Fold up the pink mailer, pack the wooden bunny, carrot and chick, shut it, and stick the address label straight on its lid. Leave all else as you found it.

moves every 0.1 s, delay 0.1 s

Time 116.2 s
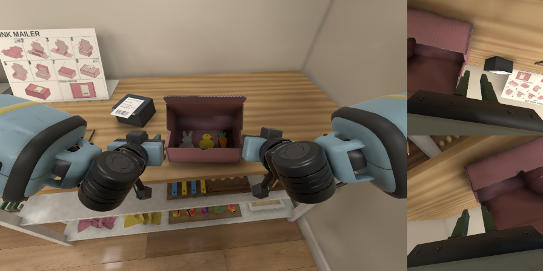C547 R535587327485563577402478499029e613519278 L461587333504553585400502503025e392520283 E500547

R517491501481496522500 L483496537478504487500e463506472
R509492501483496521500 L490494536479504487500e484496484
R504493502484496520503e521508476 L494494535479504488506e495499495
R501493503484497519500e515510484 L496494535480503488500e501507503
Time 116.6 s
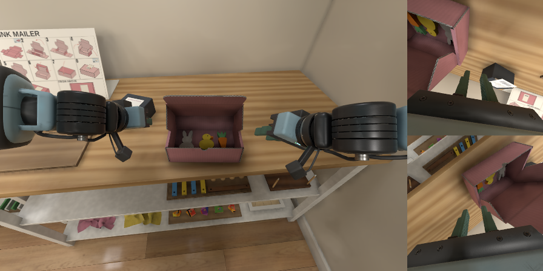C547 R540583327460572557414449504032e629524263 L455585349519575563402521504031e382521275 E500547

R499493503484497518500e511513490 L498495534481503488510e505518510
R497493503483497519500e509521494 L506499533482504490500e516519520
R496492503482496521500e507529498 L516503534484505493500
R496492503481496522503e505533501 L527506534487504496512e522508518
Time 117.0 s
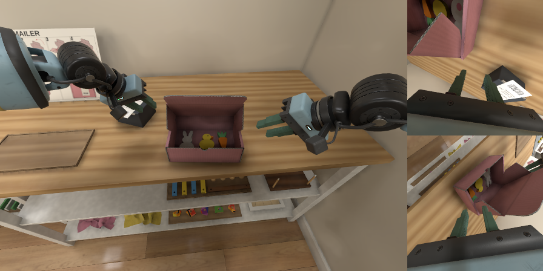C547 R539580329438569537431429516032e633532260 L457584363533585541407536502041e389528283 E500547

R495490503480496523500e501532504 L534509533489504498500e551514533
R493488503480496525500 L539511530491504501507
R493488503479495525500 L545514523493504502500
R494486504479495525500 L547511515497504502500
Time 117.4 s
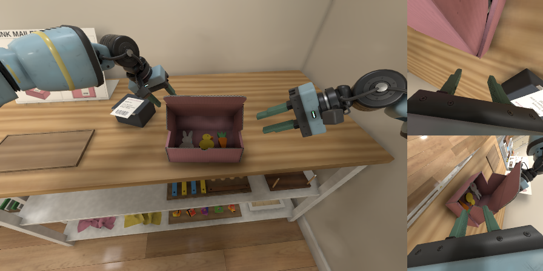C547 R537575330415551515457417536035e632544262 L473589376536589526407537502060e412534296 E500547

R494486504479495525500 L549514505499504502500
R495486505479496525504 L549514500500504502500
R496485506479496525500 L550514498500504502500
R496486506479496525505 L541512498500504502500
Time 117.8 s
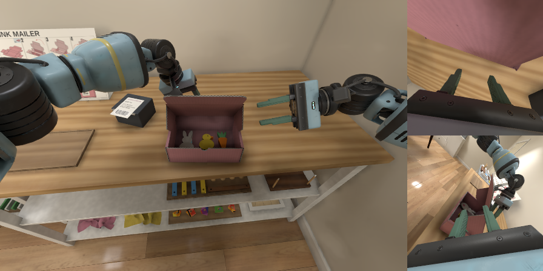C547 R535569333402519498484421560039e628554268 L495595377535591522406535507060e433539300 E500547

R497486507479496525500 L522506499
R497488505482497521500 L504501500501500501500
R498493503491498511500
hold
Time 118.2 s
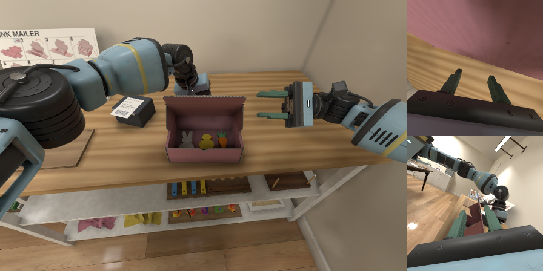C547 R534564335401489492501436577040e624562271 L500596376534591522406533509060e438540300 E500547

R500500500500500500500
hold
hold
hold
R499500499 L499500500
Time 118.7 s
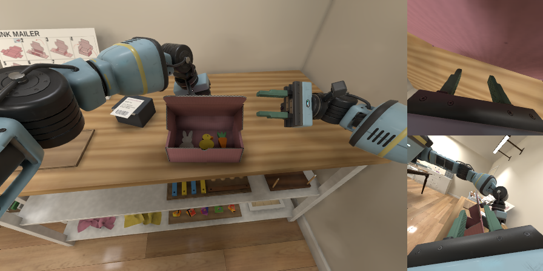C547 R534564335401489492501436577040e624562271 L500596376534591522406533509060e438540300 E500547

hold
hold
hold
R491499502499500500493 L501512495495499500500
R482497504497499500486 L502523490491499500500
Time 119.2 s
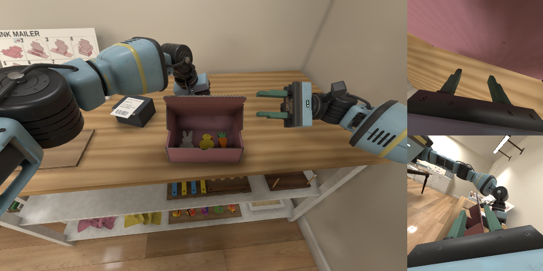C547 R533564335401489493501436577040e623562271 L500597376534591522406533509060e439541300 E500547

R477496506497499500500 L503522488490500500500
R479496506497499500474 L501513489492500500500
R487498503 L500505493
L500502497
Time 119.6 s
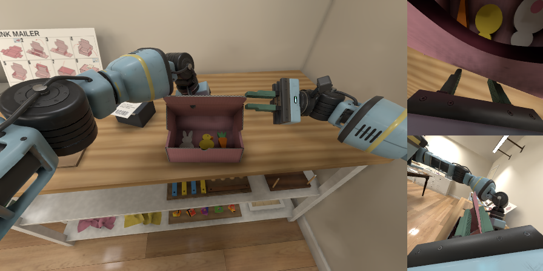C547 R524562337401489491500439579005e619563276 L501605371534593510406534504060e442545300 E500547

hold
R500501499502501500500
R500505496515501500500
R500509492528500500500e501504498
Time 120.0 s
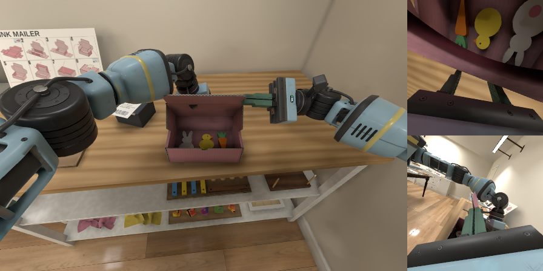C547 R524563337401489491501436577002e619564275 L500605371534594510406534504060e442545300 E500547

R500512491534500499500
R500512493536500499500
R500512494536501499500
R500513495536501500500
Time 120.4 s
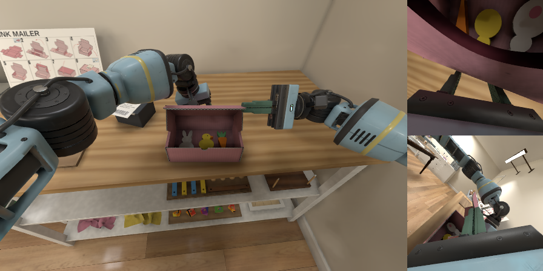C547 R524567333401495486500407538002e619566274 L500605371534593510406534504060e442545300 E500547

R500514497536501500500
R500515499536501500500
R500515501536501500500
R500514503536501499500e500505498
